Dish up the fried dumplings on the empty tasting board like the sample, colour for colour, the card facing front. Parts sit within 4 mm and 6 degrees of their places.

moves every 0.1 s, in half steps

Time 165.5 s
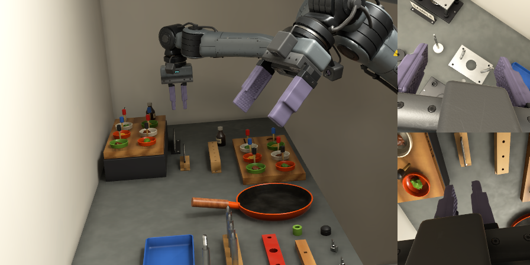C518 R479620692500600500600500504023e563572660 L520564470436571468456500590094e618584517

hold
hold
hold
hold
R500504500
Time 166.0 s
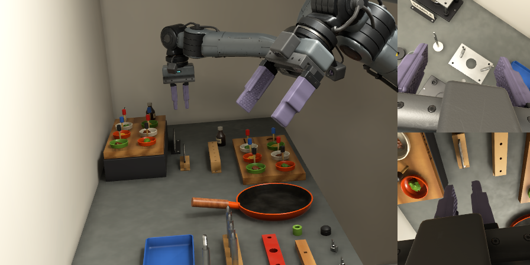C518 R481620693500600500600500504023e564572660 L521565471437571469456500590094e618584517

R500518500
R498538499
R498562499
R498578499
R498584499
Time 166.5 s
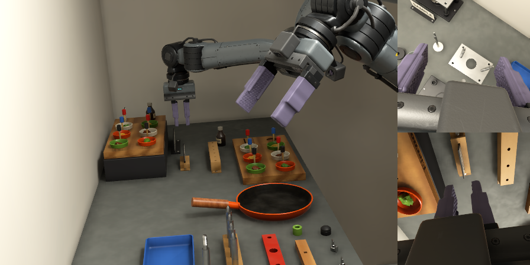C518 R480633693500600499600500504023e562572658 L521565471437571469456500590094e618584517

R497582498
R498564499
R498542499
R500522500
hold
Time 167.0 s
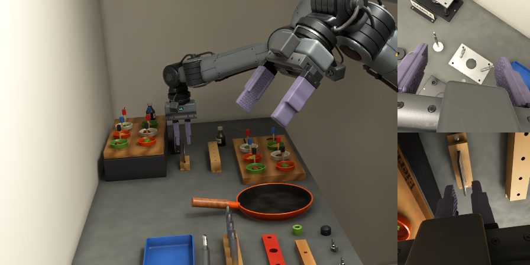C518 R480648693500600499600500504023e559570656 L521565471437571469456500590094e618584517

hold
R499504512
R497512520
R498518516
R501524506
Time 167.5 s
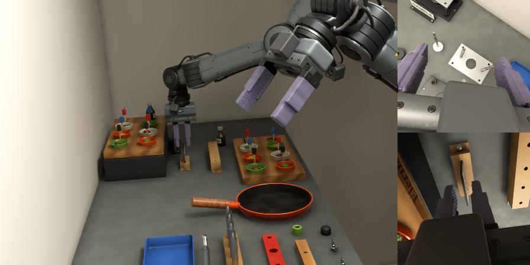C518 R479652696500600500600500504023e557568658 L521565471437571469456500590094e618584517

R501528498
R500526500500500500477
R499516502
hold
R500500500
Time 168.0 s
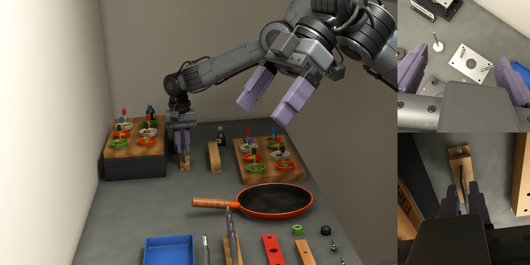C518 R479656696500600499600500504009e554566659 L521565471437571469456500590094e618584517

hold
hold
hold
R500492500
R500482500
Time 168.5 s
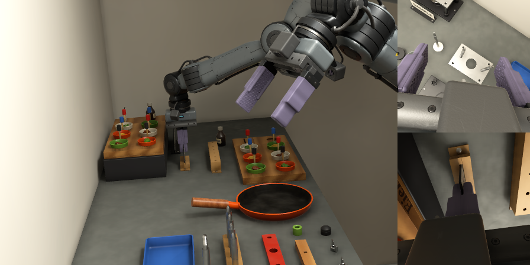C518 R480655696500600500600500504002e555567659 L521565471437571469456500590094e618584517

R500474500
R502470501
R512468507
R528468516
R553478530
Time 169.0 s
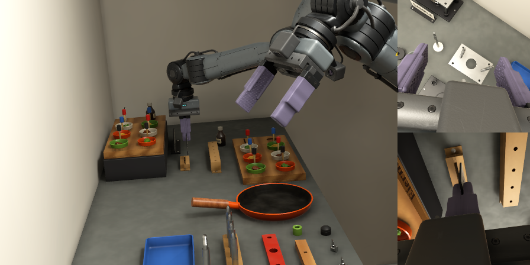C518 R484646698500600500600500504002e560571658 L521565471437571469456500590094e618584517

R570488543
R580494551
R581498552
R584500552
R584502552
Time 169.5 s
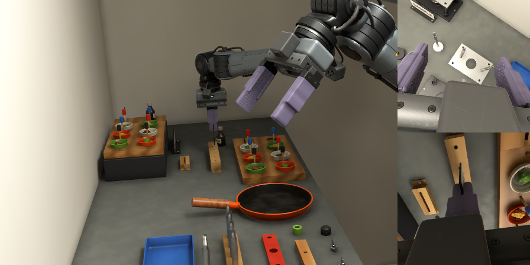C518 R506645712500600499600500504002e576578659 L521565471437571469456500590094e618584517

R584502552500502500500
R581502552
R578506549
R572512545501500498500
R550522530
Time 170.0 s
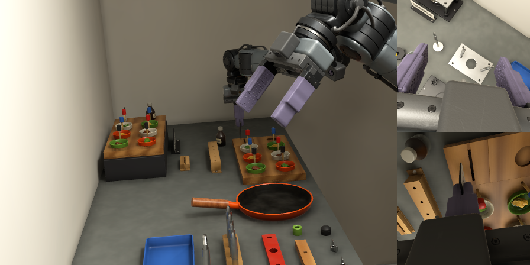C518 R528647726500600500600500503002e586581659 L521565471437571469456500590094e618584517

R527526518
R510516507
hold
R500500500
hold
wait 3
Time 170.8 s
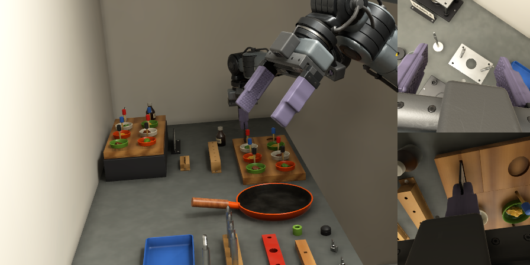C518 R530650727500600500600500503002e587581659 L521565471437571469456500590094e618584517

R500502500
R500506500
R499512502
R500514500
R502508501
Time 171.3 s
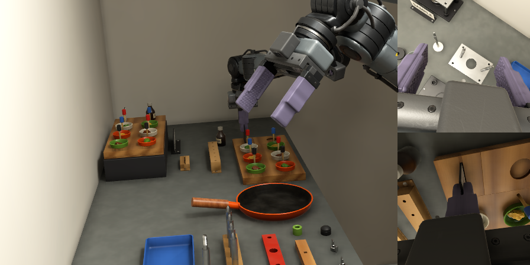C518 R530652728500600500600500503002e587581659 L521565471437571469456500590094e618584517

hold
R500500500
hold
hold
R500508500
R500516500
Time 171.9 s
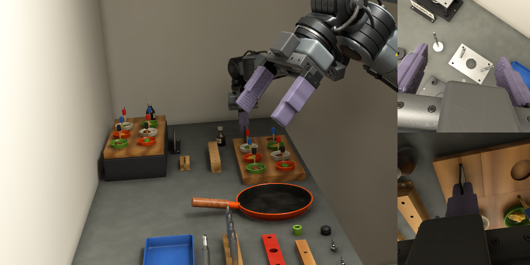C518 R530654727500600500600500503002e586581660 L521565471437571469456500590094e618584517

R500514500
R500508500500500500514
hold
hold
hold
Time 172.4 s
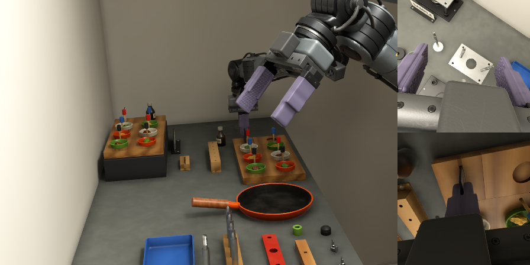C518 R530656728500600500600500503010e586581660 L521565471437571469456500590094e618584517

hold
hold
hold
hold
hold
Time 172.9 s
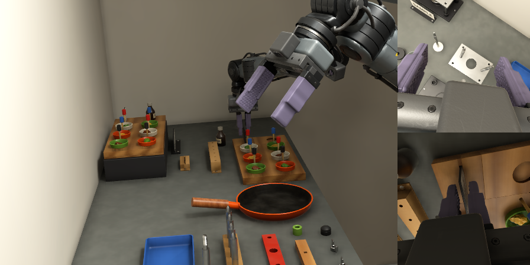C518 R530656727500600500600500503016e586581660 L521565471437571469456500590094e618584517

hold
hold
hold
hold
hold
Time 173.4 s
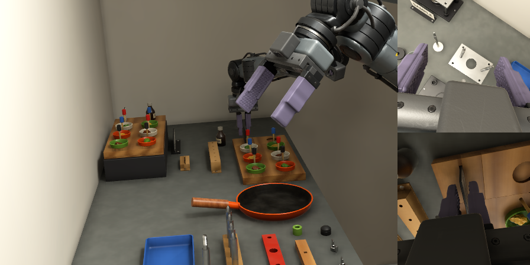C518 R530656727500600500600500503016e586581660 L521565471437571469456500590094e618584517

hold
hold
R500478500
R500460500500502500500
R496466502499516502500
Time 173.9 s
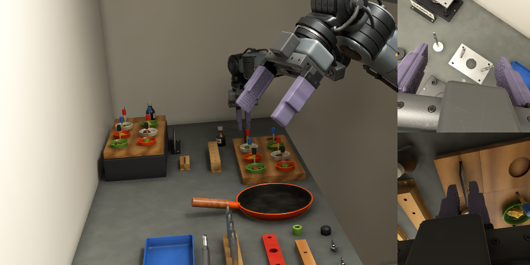C518 R530650728500600500600500501016e587581659 L521565471437571469456500590094e618584517

R490482503497530500532
R482490507496538499500
R477492510494544501500
R472492511496546502500
R467496513496546502500
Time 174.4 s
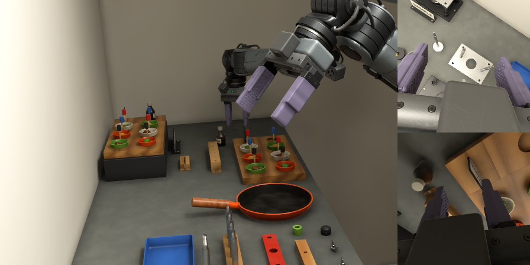C518 R525648729498600496594500466048e580579662 L521565471437571469456500590094e618584517

R463498515496546502500
R459496517496546502500
R459498517496544502500
R459500517498544503500
R463502515498546503500
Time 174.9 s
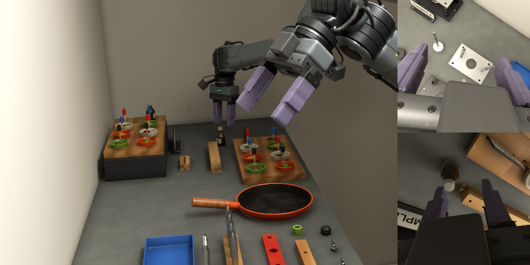C518 R513647734493600494567500425048e567572667 L521565471437571469456500590094e618584517

R467502513498546503500e467478513
R473504512498546503500
R479506511499544504500
R484508508499540504500
R490508503499534504500
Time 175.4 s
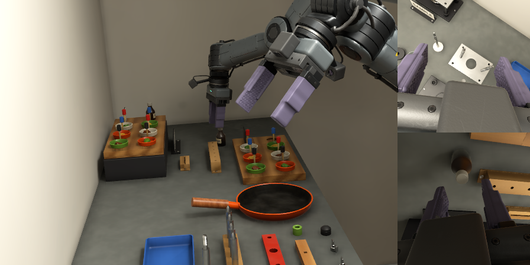C518 R507649737487599496530500405048e559566670 L521565471437571469456500590094e618584517

R497506500500520503500
hold
R500500500
hold
R502500501
R514506505
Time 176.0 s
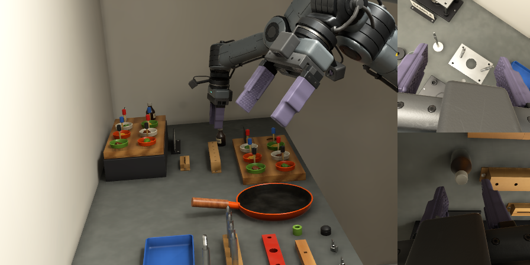C518 R507650737486599497525500403048e558566669 L521565471437571469456500590094e618584517

R524514508
R519530505
R507544500
R500548500
R499544502500500500479
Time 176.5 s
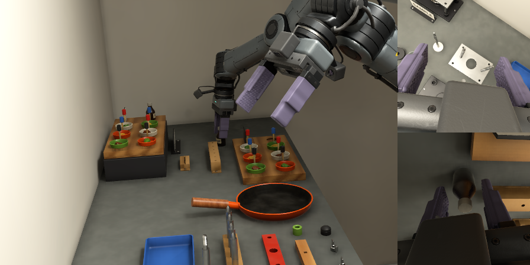C518 R510659738486599497525500403048e559565672 L521564471437571469456500590094e618584517

R500528500
hold
R498502499
hold
hold
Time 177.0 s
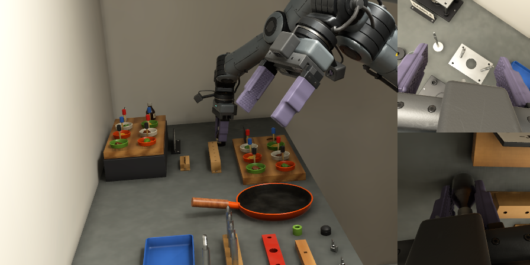C518 R510662738486599496525500403031e559564675 L521565471437571469456500590094e618584517

R501484498500472500500
R504464498500442500500
R511444496500426500500
R520434493500416500500
R537436488500412500500
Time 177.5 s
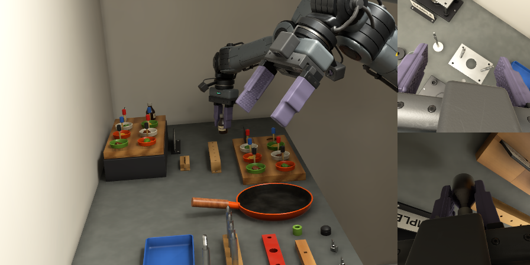C518 R513649737491599490577501437031e565569671 L521565471437571469456500590094e618584517

R554444486498412499500
R569462482498412499500
R579478479498412499500
R587494478498412499500
R586506480500412500500
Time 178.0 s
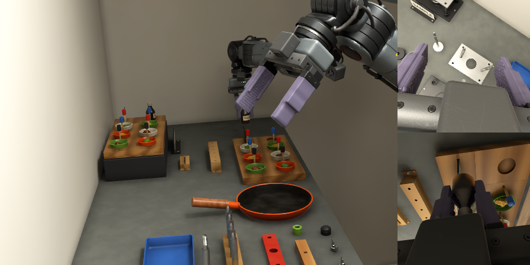C518 R531642732501599486600500509031e582578665 L521565471437571469456500590094e618584517

R583516483500414500500
R579526482498414499500
R565536487498412499500
R550544490500414500500
R529540495500422500500
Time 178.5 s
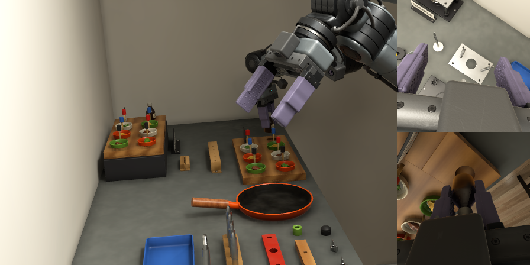C518 R552651728512599493553500585031e596582660 L521565471437571469456500590094e618584517

R511532498500436500500
R503518502499464502500
R499508502
R500502500500500500500
hold
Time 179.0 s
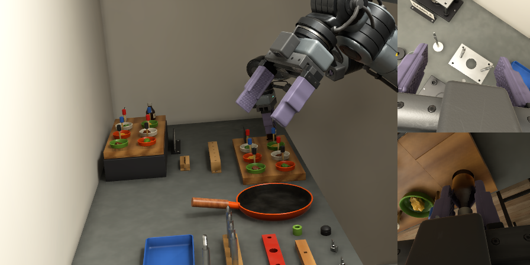C518 R553655728513599495532500595031e600582662 L521565471437571469456500590094e618584517

hold
R499500502500500500500
hold
hold
R500504500
R501508498
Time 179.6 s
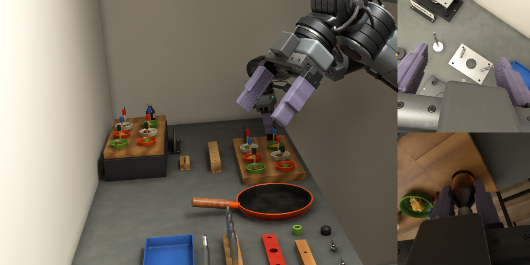C518 R553655728513599495532500595031e599582662 L521565471437571469456500590094e618584517

R501510498
R500512500
R499510502
R500506500500500500510
hold
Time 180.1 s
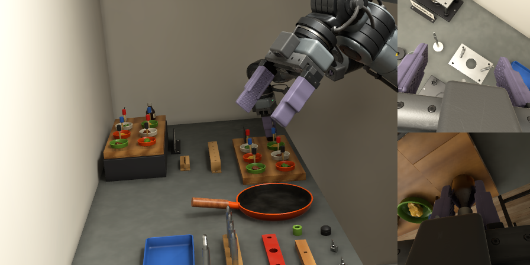C518 R553658728513599495532500595031e600582663 L521565471437571469456500590094e618584517

hold
hold
hold
hold
R500486500
R500468500
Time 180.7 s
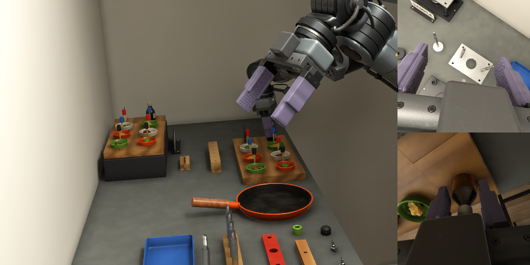C518 R553658728513599495532500595041e600582662 L521565471437571469456500590094e618584517

R500450500
R499440502502500501500
R494446501504506508500
R494458501505512516500
R498476499
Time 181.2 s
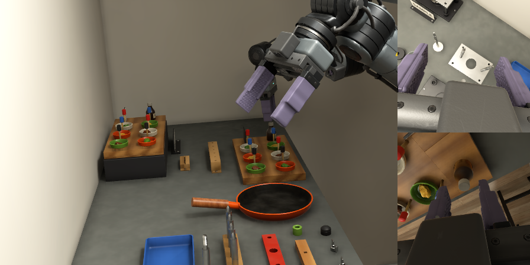C518 R552644728508600497535500594041e598583655 L521565471437571469456500590094e618584517

R500492500
Re510500497
hold
hold
Re509502502
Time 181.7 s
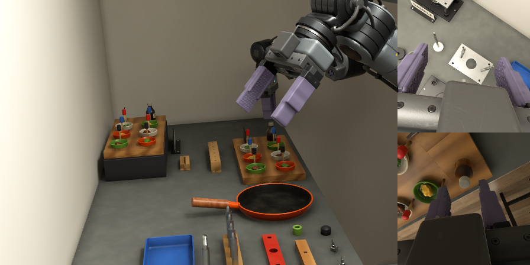C518 R552642728505600498537500593041e599583654 L521565471437571469456500590094e618584517

hold
Re508500506
hold
Re502498511
Re501496516
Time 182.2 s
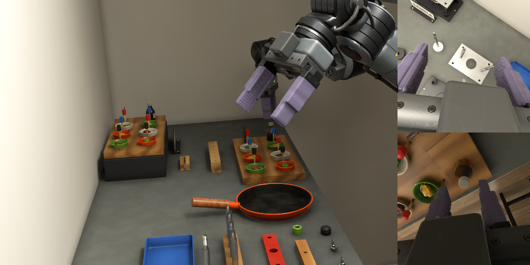C518 R552642728505600498537500593041e600583655 L521564471437571469456500590094e618584517

Re498496516
Re495498516
Re494498518
R500494500502504504529e496498509
R503472500506512515500e502504481
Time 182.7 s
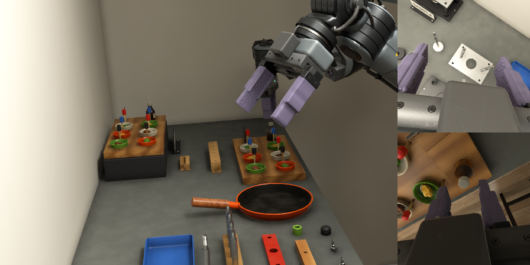C518 R552641728504600498538500593041e599583659 L521565471437571469456500590094e618584517

R509456494512518524500e506508449
R526458489514520528500
R538466486515520527500
R549472485518522526500
R555476484518522526500
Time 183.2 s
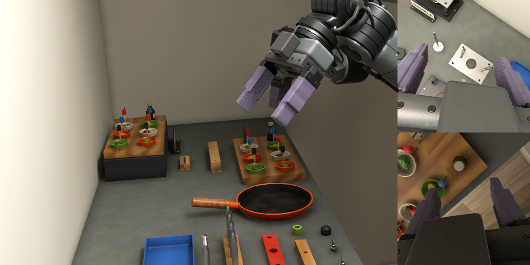C518 R559631726481598511553500585070e592583636 L521565471437571469456500590094e618584517

R548484484514518521500
R538488489515514517500
R532488494516514515500
R525490494516516515500
R517494491512512511500
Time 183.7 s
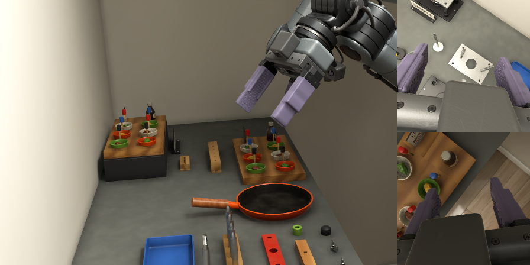C518 R571627723466589530566500575070e550563628 L521564471437571469456500590094e618584517

R506500492504506505500
hold
hold
hold
hold
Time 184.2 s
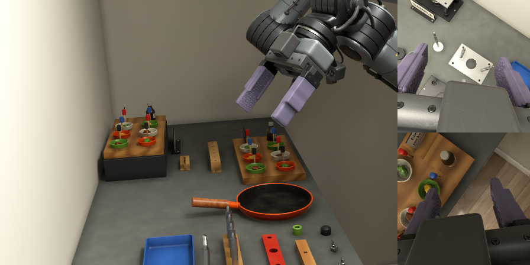C518 R572626721464587534569500573070e543558631 L521565471437571469456500590094e618584517

hold
hold
hold
hold
hold
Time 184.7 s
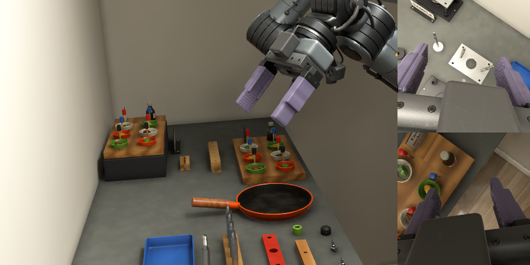C518 R572626721464587534569500573070e544558631 L521565471437571469456500590094e618584517

hold
hold
hold
hold
hold
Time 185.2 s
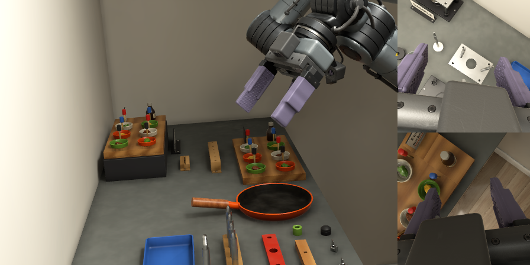C518 R572626721464587534569500573070e544558631 L521565471437571469456500590094e618584517

done
